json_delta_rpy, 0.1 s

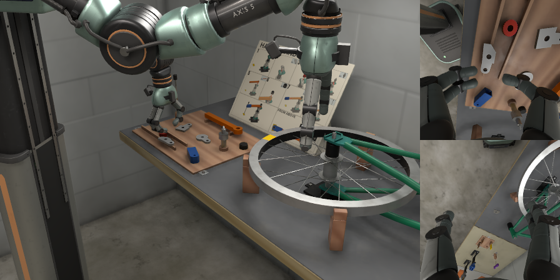R 619 -136 1159, 0 0 -100, 0 100 0, 126, tips 0 -75 146, 12 74 147, -12 74 147. L 132 357 869, 7 2 -100, 39 92 5, 39, tips 0 28 130, 12 -27 131, -12 -27 131. Base. Camera 681 -831 1461, -29 85 -44, 95 32 -2

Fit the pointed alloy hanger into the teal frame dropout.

{"left": {"position": {"x": -2.0, "y": 0.3, "z": -3.7}, "rotation": {"roll": -0.5, "pitch": 1.1, "yaw": -1.4}}}
